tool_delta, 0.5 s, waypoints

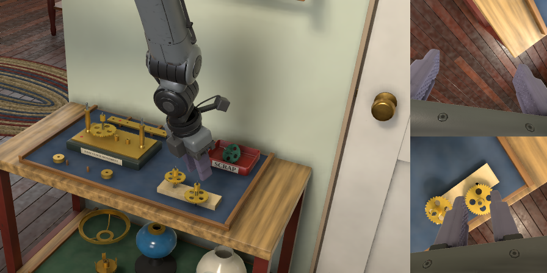R 26 610 929, 26 94 22, 66 0 -75, 30. L -516 506 1272, 14 99 -7, 30 -11 -95, 94. Base. Camera 723, 3 50 87, 100 -6 0

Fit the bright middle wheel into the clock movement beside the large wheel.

R484498540 L500500500 B500500500
